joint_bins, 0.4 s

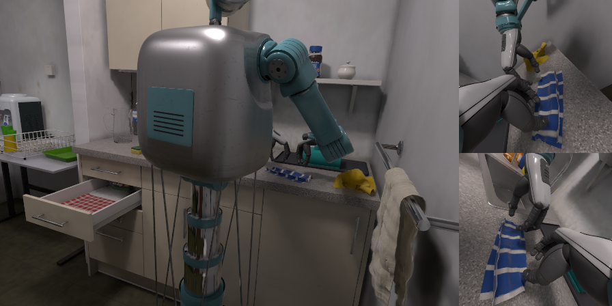R joints 30 25 -31 87 51 -65 -26, 502 -155 367, 2 2 -100, 64 76 3, 32, tips 15 23 124, 21 70 125, 4 71 125. L joints 67 15 -93 76 67 -37 2, 476 -44 367, 2 -2 -100, -45 89 -3, 33, tips 15 -23 124, 21 -71 125, 4 -71 125. Torso joints 482. Base. Camera -700 -571 706, 80 55 -25, 57 -82 5

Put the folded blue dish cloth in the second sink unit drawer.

151 117 116 91 164 117 62 86 128 128 128 128 128 128 128 128 128 124 110 139 93 198 114 13 86 128 128 128 128 128 128 128 128 128 128 128 128 128
